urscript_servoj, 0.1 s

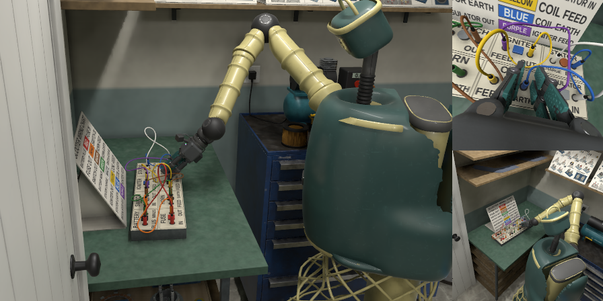R joints 134 35 32 132 -145 -40 109, 692 -120 78, 67 21 -71, 29 -96 -1, 22. Torso joints 595. Base. Camera 211 1372 813, 16 -91 -38, -98 -19 4
servoj([2.3347, 0.6093, 0.5596, 2.3123, -2.5288, -0.7059, 1.8955])
rq_move(205)
set_torso([0.595])
set_base([0.000, 0.000, 0.0000])

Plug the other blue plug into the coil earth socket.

servoj([2.3661, 0.6028, 0.5447, 2.3215, -2.4885, -0.6889, 1.8765])
set_base([0.000, 0.000, -0.0001])
